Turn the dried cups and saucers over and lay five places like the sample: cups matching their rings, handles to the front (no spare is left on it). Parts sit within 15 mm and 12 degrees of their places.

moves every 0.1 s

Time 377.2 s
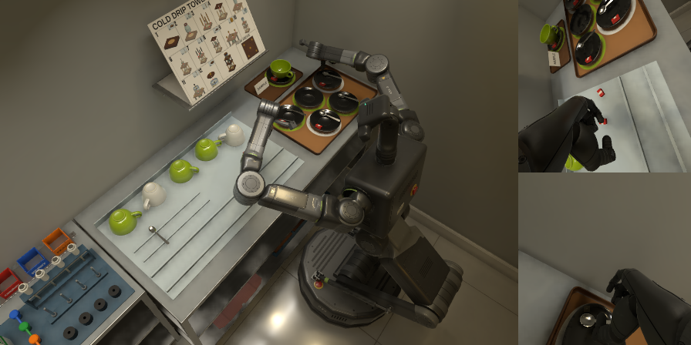C554 R592802634518597516572476565025t516519606i517575607m506543574r490540566l478539560e628750561 L505788487468587463480456413013t517473607i517433608m506457574r490460566l478461560e496748411

R498509498 L490496483
R496519498 L480492467
R495523497 L475491458
R495519497 L476491458e498500462
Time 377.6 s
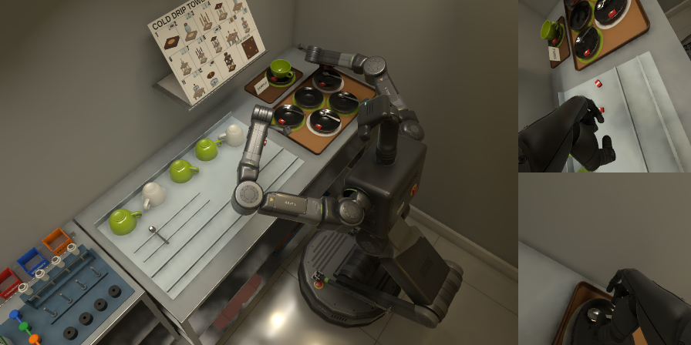C554 R591808634518597516572476565025t516519606i517575607m506543574r490540566l478539560e626753561 L499786477468587463480456413013t517473607i517433608m506457574r490460566l479461560e495749399

R499515499 L476491460
R501510500 L477490461
R503506502 L477492460
R504502502 L477492461
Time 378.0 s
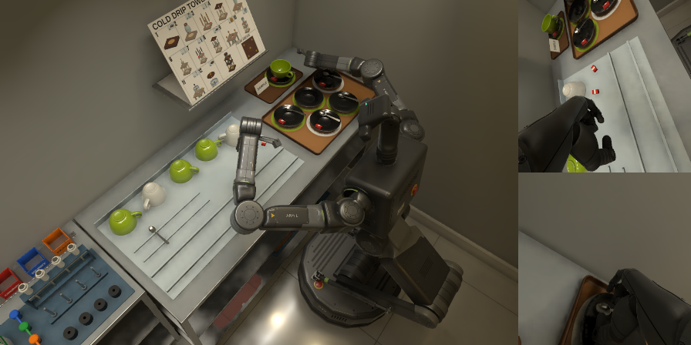C554 R590814634518597516572476565025t516519606i517575607m506543574r490540566l478539560e624756561 L489782460468587463480456413013t517473607i517433608m506457574r490460566l479461560e496750383

R505499502 L482493469
R505498502 L488495479
R505498503 L494497490
R504499502 L499498497
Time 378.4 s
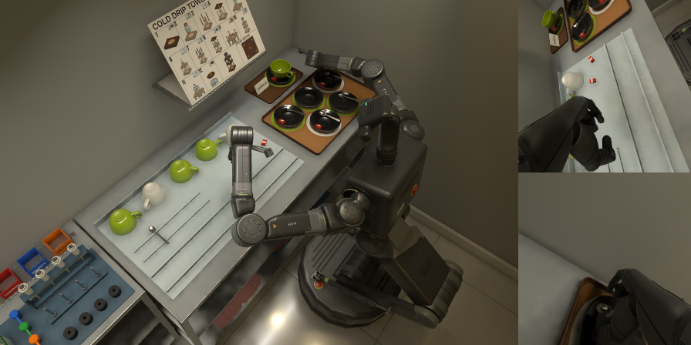C554 R592814635518597516572476565025t516519606i517575607m506543574r490540566l478539560e625756561 L483780450469587463480456413013t517473607i517433608m506457574r490460566l479461560e497751375

R502499500
R500499498
R499498497
R498498497
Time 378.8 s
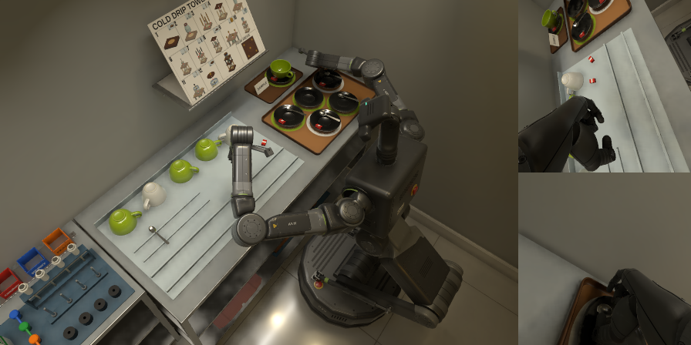C554 R592814635518597516572476565025t516519606i517575607m506543574r490540566l478539560e625756561 L483780450469587463480456413013t517473607i517433608m506457574r490460566l479461560e497751375

R497498497
R497499497
R498499496
R498497496
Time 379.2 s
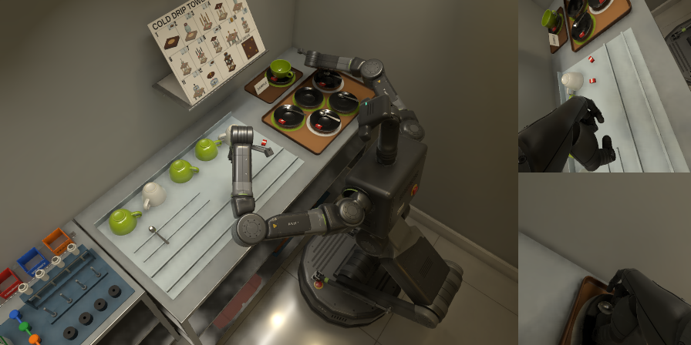C554 R591814634518597516572476565025t516519606i517575607m506543574r490540566l478539560e625756561 L483780450468587463480456413013t517473607i517433608m506457574r490460566l479461560e497751375

R499491497
R499483497
R500472498
R499464496
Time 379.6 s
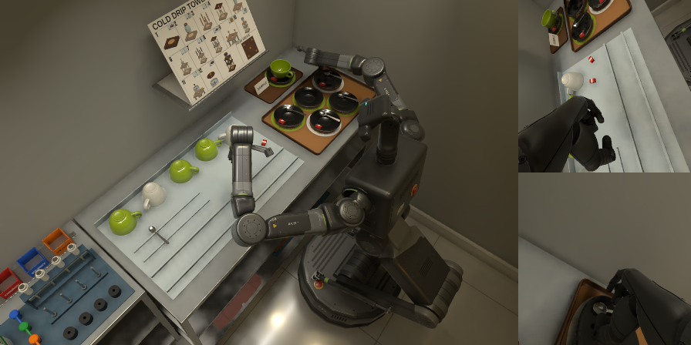C554 R590808633518597516572476565025t516519606i517575607m506543574r490540566l478539560e625753561 L483780450468587463480456413013t517473607i517433608m506457574r490460566l479461560e497751375

R494466489499499501500t501502500i500497500m500500498r500500499l501500499
R487474479499497501500t501500500i499500500m500501500r500500501l501500500
R479485468498496501500t500502500i500498500m500500499r500500499l500500499
R473494459498495501500t500499500i500501500m500500501r500500501l500500501
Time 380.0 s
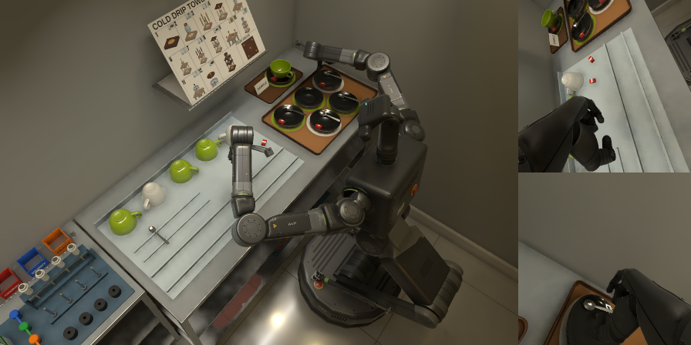C554 R585797625516598515570478568024t517520606i516574607m506544574r490540566l479539559e627746560 L483780450468587463480456413013t517473607i517433608m506457574r490460566l479461560e497751375

R469499454498494501500t499500500
R469499453498494502500t500499500
R469500453497494502500
R469500454497494502500
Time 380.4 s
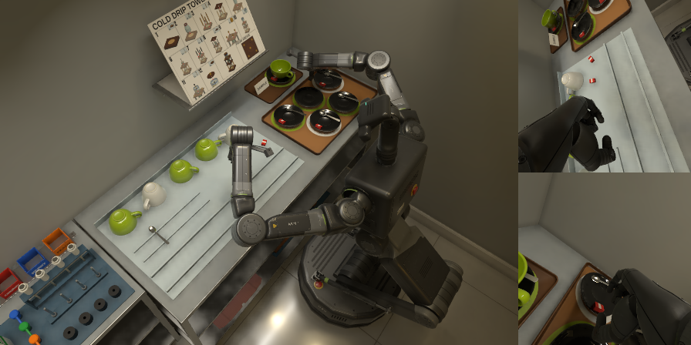C554 R572797606513598514564481574024t516520606i517574607m506543574r490540566l479539560e625743559 L483780450469587463480456413013t517473607i517433608m506457574r490460566l479461560e497751375

R468500454497494501500
R468500453497494501500e479490490
R469500453497494502500e476487487 Le500498500
R470499454497495502500e475490487
